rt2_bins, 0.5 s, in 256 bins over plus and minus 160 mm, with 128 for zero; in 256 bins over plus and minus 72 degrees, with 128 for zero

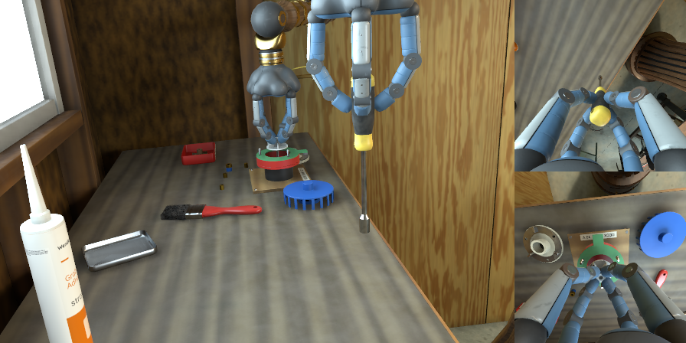R 623 -315 1062, 0 0 -100, 83 55 0, 12, tips 0 -14 178, 16 0 178, 0 18 178, -16 0 178. L 617 249 1250, 0 0 -100, -38 -92 0, 26, tips 0 23 177, 22 0 178, 0 -23 178, -21 0 178. Base. Camera 863 868 1383, -14 -94 -32, -98 18 -9

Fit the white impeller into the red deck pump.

0 129 128 125 128 128 128 255 128 128 128 129 128 129 128 127 127 127 128 128 128 128 128 128 128 128 240 129 128 128 128 128 128 128 128 128 128 128 128 128 128 128
